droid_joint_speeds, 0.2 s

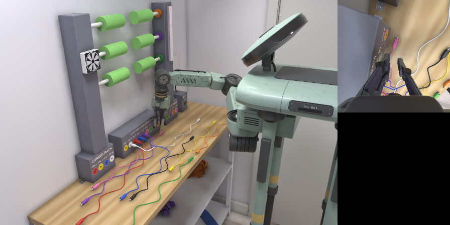R joints 69 107 -73 109 108 -95 115, 683 -87 91, 11 0 -99, -94 -31 -11, 19. Torso joints 579. Base. Camera -66 1091 753, 46 -79 -40, -87 -49 -3

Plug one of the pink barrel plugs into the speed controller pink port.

[0.12, -0.01, -0.07, -0.01, -0.07, 0.08, 0.53, 0.84, 0.000, 0.000, 0.000, 0.00]
